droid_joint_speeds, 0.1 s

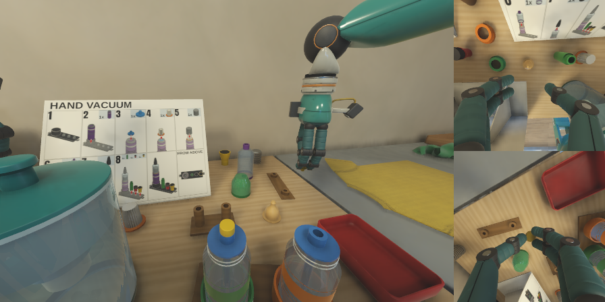R joints 94 61 -85 93 95 -77 -113, 506 -220 914, 0 -1 -100, -96 28 0, 7, tips 0 -13 145, 12 11 147, -12 11 147. L joints 109 86 -106 104 -76 72 -54, 450 360 965, 0 1 -100, 1 -100 -1, 50, tips 0 34 145, 12 -33 147, -12 -33 147. Torso joints 472. Base. Head -5 21. Camera 200 -10 1062, 93 -9 -35, -10 -100 0

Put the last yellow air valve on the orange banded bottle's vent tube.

[0.00, 0.02, 0.00, 0.04, -0.01, 0.00, 0.02, 1.00, 0.000, 0.000, 0.000, 0.000, 0.000, 0.000, 0.000, 0.000, 0.000, 0.01, 0.03, 0.00, 0.04, -0.01, 0.00, 0.01, 0.60, 0.000, 0.000, 0.000, 0.000, 0.000, 0.000, 0.000, 0.000, 0.000, 0.000, -0.032, 0.164, -0.24, 0.00, 0.00]
